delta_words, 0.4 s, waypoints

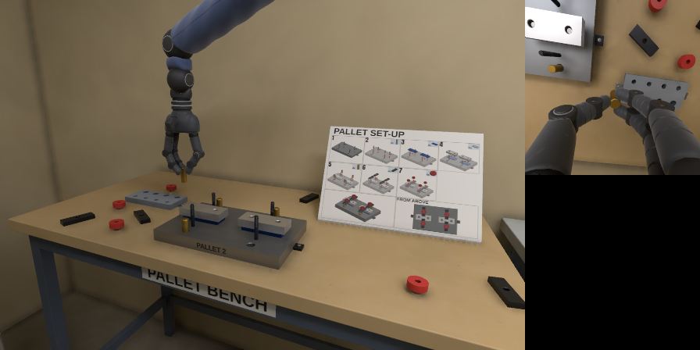R -242 242 978, -1 100 1, -95 -1 31, 5, tips 0 -14 176, 15 13 178, -15 13 178. Base. Camera 1239, 0 26 97, 100 -1 0

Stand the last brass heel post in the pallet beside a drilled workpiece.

R right 98 up 18 near 132 tipleft 1 close 5t500507497i500493497m500496498 B500500500
